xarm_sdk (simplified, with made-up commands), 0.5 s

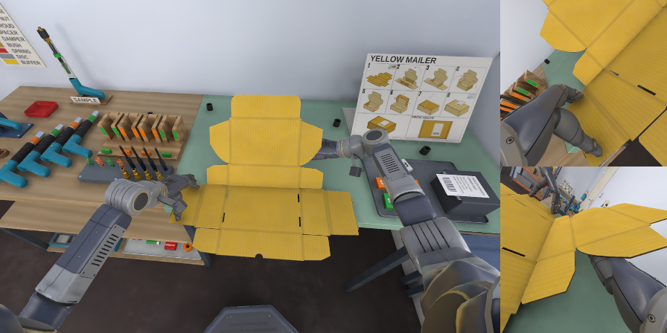R 600 -212 784, 15 33 -93, 37 86 36, 28, tips 56 104 75, 26 141 100, 4 153 102, -17 145 97, -39 121 88. L 476 177 774, 2 -8 -100, -93 37 -5, 96, tips 16 14 122, 21 -102 125, 5 -104 124, -13 -107 122, -28 -101 104. Base. Camera 105 -7 1400, 62 -2 -78, -4 -100 0
right.set_servo_cartesian([599.8, -212.1, 784.0, 158.9, 0.2, 156.6])
right.set_gripper_position(250)
right.move_thumb(55.8, 103.8, 74.5)
right.move_index(26.1, 141.1, 100.1)
right.move_middle(3.8, 152.9, 102.3)
right.move_ring(-17.3, 145.0, 97.0)
right.move_little(-39.2, 121.2, 87.6)
left.set_servo_cartesian([476.4, 177.1, 774.4, -177.4, -3.7, -111.6])
left.set_gripper_position(850)
left.move_thumb(15.6, 14.3, 122.3)
left.move_index(21.1, -102.1, 125.4)
left.move_middle(5.3, -104.3, 124.3)
left.move_ring(-12.6, -106.6, 121.7)
left.move_little(-27.5, -101.1, 104.0)
base.move(0.0, 0.0, 0.0)

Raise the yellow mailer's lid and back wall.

right.set_servo_cartesian([519.3, -169.2, 811.2, 161.7, 0.0, 167.5])
right.set_gripper_position(255)
right.move_thumb(57.0, 103.6, 74.2)
right.move_index(26.4, 143.5, 96.7)
right.move_middle(3.8, 152.2, 103.0)
right.move_ring(-17.3, 144.9, 97.1)
right.move_little(-39.3, 122.3, 85.4)
left.set_servo_cartesian([474.7, 179.9, 757.2, -178.0, -3.7, -110.1])
left.move_thumb(15.3, 10.2, 123.3)
left.move_index(21.3, -105.3, 124.4)
left.move_middle(2.3, -108.8, 125.8)
left.move_ring(-12.5, -105.7, 121.8)
left.move_little(-27.9, -104.2, 102.1)
base.move(0.1, 0.1, 0.0)
